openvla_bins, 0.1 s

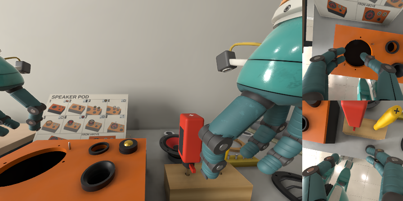R 111 78 130, -11 91 39, 96 0 28, 65, tips 0 -42 145, 12 40 147, -12 41 147. L -297 56 228, -4 90 44, 99 -2 13, 35, tips 0 27 146, 12 -25 147, -12 -25 147. Base. Camera 294, 0 -99 -15

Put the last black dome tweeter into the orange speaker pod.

144 135 130 127 132 127 132 128 128 128 128 128 128 128 128 128 128 128 128 128 128 128 69 128 128 128 128 128 128 128 128 128 128 128 128
